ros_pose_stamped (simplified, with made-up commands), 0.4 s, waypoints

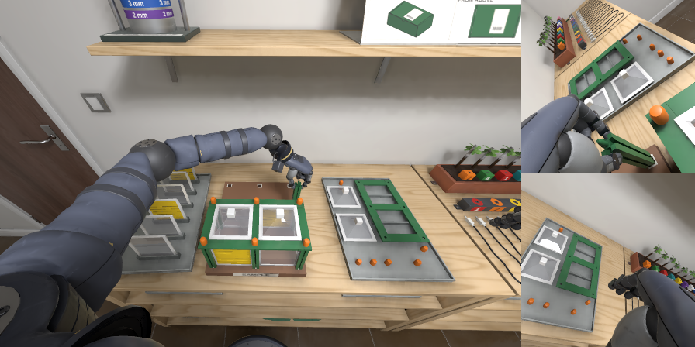R 421 -370 350, 0 0 -100, 100 0 0, 96, tips 15 -12 123, 21 106 124, 4 106 125, -13 107 122, -28 104 102. L 609 42 183, 0 0 -100, -30 95 0, 7, tips 15 -32 124, 15 -61 125, 6 -45 63, -10 -42 56, -22 -42 51. Base. Head 18 44. Camera 128 25 693, 68 22 -70, 31 -95 0
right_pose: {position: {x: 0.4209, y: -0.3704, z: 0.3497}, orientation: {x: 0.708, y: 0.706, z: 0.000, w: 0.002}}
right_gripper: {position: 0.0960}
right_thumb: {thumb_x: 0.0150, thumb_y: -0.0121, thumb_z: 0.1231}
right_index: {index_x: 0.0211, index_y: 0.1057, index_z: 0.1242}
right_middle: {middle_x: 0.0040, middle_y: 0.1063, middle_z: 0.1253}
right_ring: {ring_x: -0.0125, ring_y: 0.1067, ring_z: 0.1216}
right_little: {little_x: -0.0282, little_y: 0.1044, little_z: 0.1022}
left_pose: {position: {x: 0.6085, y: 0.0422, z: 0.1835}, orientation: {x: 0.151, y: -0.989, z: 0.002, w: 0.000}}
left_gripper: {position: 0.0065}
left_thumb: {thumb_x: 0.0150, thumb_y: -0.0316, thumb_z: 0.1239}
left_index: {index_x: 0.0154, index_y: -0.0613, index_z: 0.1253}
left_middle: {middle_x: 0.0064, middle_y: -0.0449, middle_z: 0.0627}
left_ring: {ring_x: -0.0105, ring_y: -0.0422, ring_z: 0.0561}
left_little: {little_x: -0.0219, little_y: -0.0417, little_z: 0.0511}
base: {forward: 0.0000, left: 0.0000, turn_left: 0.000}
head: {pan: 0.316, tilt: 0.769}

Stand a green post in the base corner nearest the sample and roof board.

right_pose: {position: {x: 0.4207, y: -0.3702, z: 0.3498}, orientation: {x: 0.708, y: 0.706, z: 0.000, w: 0.002}}
right_thumb: {thumb_x: 0.0149, thumb_y: -0.0120, thumb_z: 0.1231}
right_ring: {ring_x: -0.0126, ring_y: 0.1067, ring_z: 0.1216}
right_little: {little_x: -0.0282, little_y: 0.1043, little_z: 0.1022}
left_pose: {position: {x: 0.6087, y: 0.0412, z: 0.1684}, orientation: {x: 0.151, y: -0.989, z: 0.003, w: 0.000}}
left_gripper: {position: 0.0000}
left_thumb: {thumb_x: 0.0192, thumb_y: -0.0650, thumb_z: 0.1083}
left_index: {index_x: 0.0224, index_y: -0.0285, index_z: 0.1084}
left_middle: {middle_x: 0.0063, middle_y: -0.0451, middle_z: 0.0631}
left_ring: {ring_x: -0.0107, ring_y: -0.0424, ring_z: 0.0558}
left_little: {little_x: -0.0212, little_y: -0.0409, little_z: 0.0518}
base: {forward: 0.0000, left: 0.0000, turn_left: -0.001}
head: {pan: 0.314, tilt: 0.769}
